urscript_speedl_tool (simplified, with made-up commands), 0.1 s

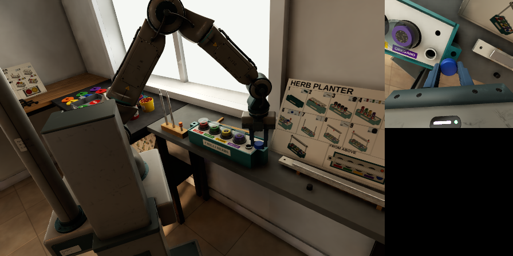R 174 516 726, 1 100 0, 96 -1 -29, 35. Base. Camera 624, -7 50 86, 99 14 0

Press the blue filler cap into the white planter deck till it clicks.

speedl(in_tool([0.066, -0.104, 0.020, -0.01, 0.00, -0.08]), a=5)
rq_move(195)
set_base([0.000, 0.000, 0.00])
